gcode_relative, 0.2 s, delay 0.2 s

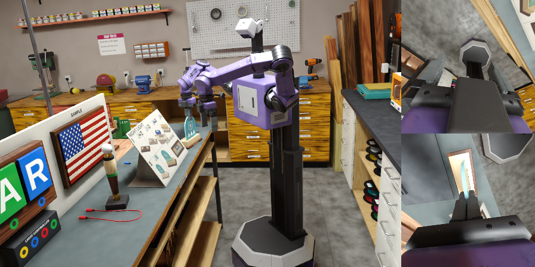R 378 -257 165, 0 0 -100, -61 80 0, 6. L 453 191 239, 0 0 -100, 0 -100 0, 94. Base. Camera 1063 1565 718, -36 -88 -32, -91 41 -10

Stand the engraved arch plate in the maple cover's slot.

T1 G91 G1 X0.0 Y0.0 Z0.0 A0.0 B0.0 C0.0 S19.5
